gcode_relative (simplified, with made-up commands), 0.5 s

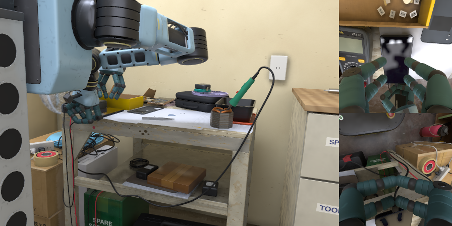R 307 14 606, 15 28 -95, 12 95 29, 0, tips 19 -3 109, 19 6 110, -19 6 108, -19 -9 108. L 459 -8 686, -19 2 -98, -12 -99 0, 30, tips 18 23 131, 19 -23 131, -19 -23 131, -19 24 131. Base. Camera -526 -528 841, 94 27 -19, 28 -96 3

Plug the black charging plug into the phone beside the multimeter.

T1 G91 G1 X9.1 Y-1.0 Z-0.5
T2 G91 G1 X-21.0 Y6.3 Z6.2 A0.2 B0.4 C0.0 S29.7
